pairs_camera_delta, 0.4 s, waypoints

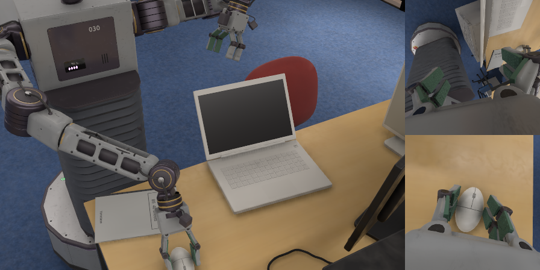R -53 326 1142, 19 97 14, -95 22 -22, 59. L 64 -267 1466, -31 92 24, 49 37 -79, 112. Camera 1013, 0 -77 -63

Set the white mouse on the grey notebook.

R: position x=-3 y=-12 z=-4 rotation rx=+0.0 ry=+0.2 rz=+0.2 grip=-14 | L: position x=+0 y=+1 z=+0
